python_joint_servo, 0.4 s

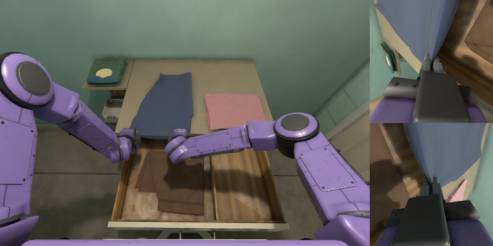R joints 76 10 64 91 -131 -83 43, 535 20 833, 71 0 -71, 71 -1 71, 11. L joints 112 10 10 112 -159 -52 85, 535 221 833, 71 0 -71, -71 0 -71, 11. Torso joints 810. Base. Head 0 55. Camera 123 0 1516, 57 0 -82, 0 -100 0
right.servo_j([1.321, 0.179, 1.121, 1.583, -2.291, -1.443, 0.743])
right.gripper.move(0.011)
left.servo_j([1.958, 0.172, 0.169, 1.946, -2.779, -0.900, 1.490])
left.gripper.move(0.011)
torso.move(0.810)
base.move(0.000, 0.000, 0.000)
head.move(0.002, 0.960)

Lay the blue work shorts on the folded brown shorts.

right.servo_j([1.325, 0.182, 1.122, 1.596, -2.285, -1.453, 0.749])
right.gripper.move(0.010)
left.servo_j([1.965, 0.175, 0.169, 1.959, -2.776, -0.907, 1.491])
left.gripper.move(0.010)
